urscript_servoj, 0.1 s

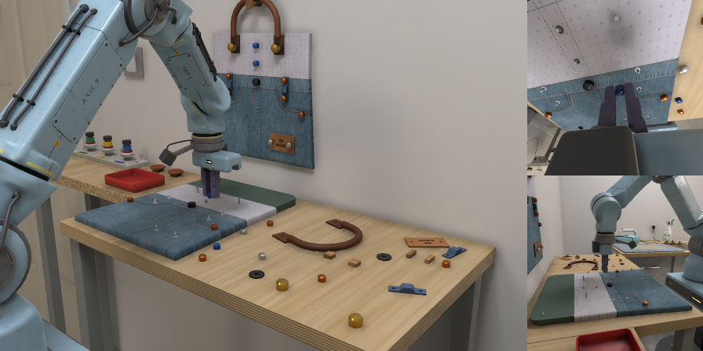R joints 4 36 23 98 -33 59 11, 574 107 61, 0 0 -100, -1 -100 0, 12. Torso joints 461. Camera -172 -667 393, 74 62 -27, 64 -77 -1
servoj([0.0673, 0.6198, 0.3998, 1.7060, -0.5766, 1.0277, 0.1952])
rq_move(212)
set_torso([0.461])

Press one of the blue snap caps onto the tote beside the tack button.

servoj([-0.0168, 0.6891, 0.3852, 1.5655, -0.6014, 1.1068, 0.2100])
rq_move(255)
